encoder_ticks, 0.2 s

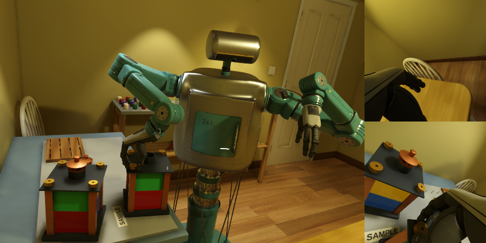R joints 117 27 -120 92 96 -105 161, 495 -252 980, 0 1 -100, -23 -97 0, 18, tips 15 29 124, 24 63 125, 7 63 125. L joints 61 65 -17 143 76 -110 58, 379 286 1100, 0 0 -100, -100 0 0, 96, tips 15 12 123, 21 -106 124, 4 -106 125. Torso joints 288. Base. Camera 1240 -11 1384, -95 -12 -29, -16 98 11
3382,2357,688,3098,3136,858,3881,18,15,29,124,24,63,125,7,63,125,2746,2785,1857,3677,2910,800,2707,96,15,12,123,21,-106,124,4,-106,125,288,0,0,2048

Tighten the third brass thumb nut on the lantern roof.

3413,2400,673,3217,3024,915,3745,20,14,28,124,24,64,125,7,64,125,2747,2785,1857,3678,2911,799,2708,96,15,12,123,21,-106,124,4,-106,125,288,0,0,2048
